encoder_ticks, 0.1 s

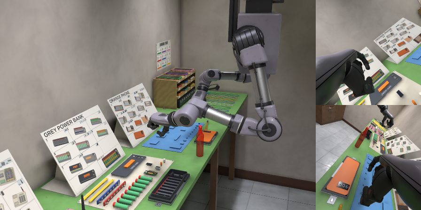R joints -28 38 130 61 -70 -51, 274 -273 126, 0 0 -100, 33 94 0, 28, tips 15 17 108, 24 76 110, 5 43 74, -11 40 66, -27 38 60. L joints -21 15 129 36 -42 -22, 428 230 203, 45 -21 -87, -79 36 -50, 10, tips 16 -29 108, 22 -64 110, 5 -43 74, -11 -40 66, -27 -37 59. Torso joints 682. Base. Camera 89 1575 758, 22 -93 -30, -97 -23 -2
1728,2479,3530,2738,1246,1469,28,15,17,108,24,76,110,5,43,74,-11,40,66,-27,38,60,1804,2217,3518,2453,1567,1799,10,16,-29,108,22,-64,110,5,-43,74,-11,-40,66,-27,-37,59,682,0,0,2048

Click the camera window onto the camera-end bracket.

done
